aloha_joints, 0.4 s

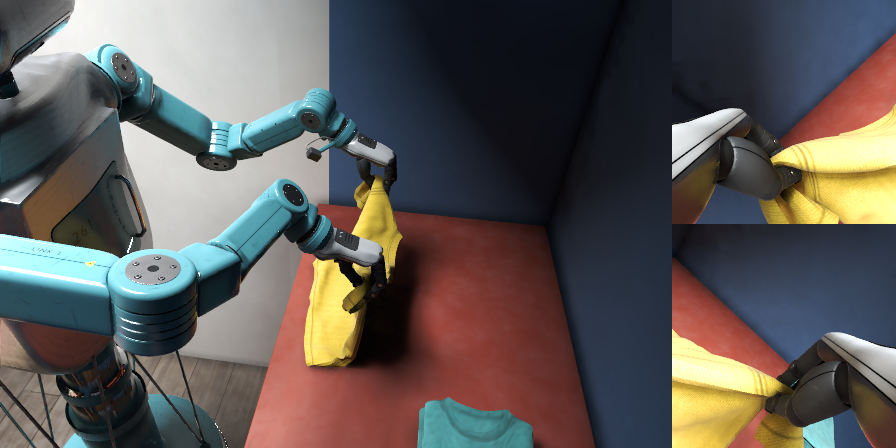R joints 91 6 -101 85 -143 75 -88, 574 37 210, 20 0 -98, 98 1 20, 0, tips 17 39 124, 21 53 126, 3 46 125. L joints 31 31 -7 105 26 -77 14, 572 326 211, 20 0 -98, -98 0 -20, 0, tips 19 -44 123, 23 -56 127, 5 -42 122. Torso joints 347. Base. Camera 616 -622 886, -11 77 -63, 99 15 1
[0.540, 0.545, -0.123, 1.839, 0.449, -1.344, 0.249, 0.00, 0.019, -0.044, 0.123, 0.023, -0.056, 0.127, 0.005, -0.042, 0.122, 1.588, 0.098, -1.756, 1.480, -2.504, 1.307, -1.543, 0.00, 0.017, 0.039, 0.124, 0.021, 0.053, 0.126, 0.003, 0.046, 0.125, 0.347, 0.000, 0.000, 0.000]

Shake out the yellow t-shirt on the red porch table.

[0.637, 0.472, -0.187, 1.551, 0.415, -1.160, 0.178, 0.00, 0.021, -0.077, 0.104, 0.017, -0.022, 0.110, 0.005, -0.036, 0.118, 1.514, 0.017, -1.784, 1.172, -2.525, 1.102, -1.628, 0.00, 0.021, 0.077, 0.104, 0.018, 0.024, 0.111, 0.006, 0.035, 0.118, 0.347, 0.000, 0.000, 0.000]
